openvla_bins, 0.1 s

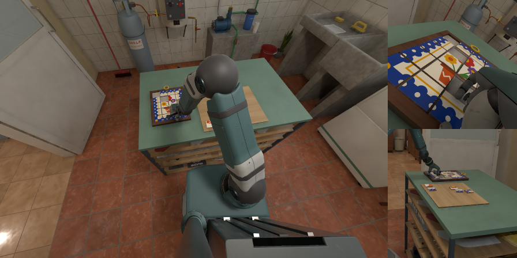R -126 -85 866, -18 54 82, -29 -83 48, 28, tips 17 19 107, 16 80 109, 6 45 63. Base. Camera 723, 0 -50 -87

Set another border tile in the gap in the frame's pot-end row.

128 128 128 128 128 128 73 128 126 129 127 132 130 128 128 128 128 128 128
